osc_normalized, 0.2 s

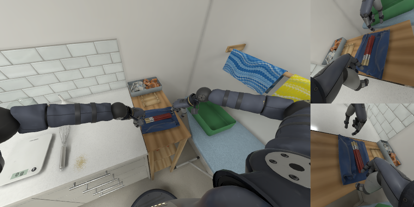R 480 -305 968, -1 -2 -100, 71 70 -2, 22, tips 15 21 125, 15 72 125, 7 44 74, -10 40 66, -21 39 59. L 505 -71 967, -1 3 -100, -61 79 3, 20, tips 15 -23 125, 15 -71 126, 6 -43 74, -10 -40 66, -22 -39 60. Base. Head -20 46. Camera 126 -28 1511, 66 -24 -72, -34 -94 0

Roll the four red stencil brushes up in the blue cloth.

[-0.004, 0.011, -0.008, -0.005, 0.016, 0.168, 0.55, 0.000, 0.000, 0.000, 0.000, 0.000, 0.000, 0.000, 0.000, 0.000, 0.000, 0.000, 0.000, 0.000, 0.000, 0.000, -0.001, -0.018, -0.007, 0.004, 0.011, -0.157, 0.59, 0.000, 0.000, 0.000, 0.000, 0.000, 0.000, 0.000, 0.000, 0.000, 0.000, 0.000, 0.000, 0.000, 0.000, 0.000, 0.000, 0.000, 0.000, 0.000, 0.000]
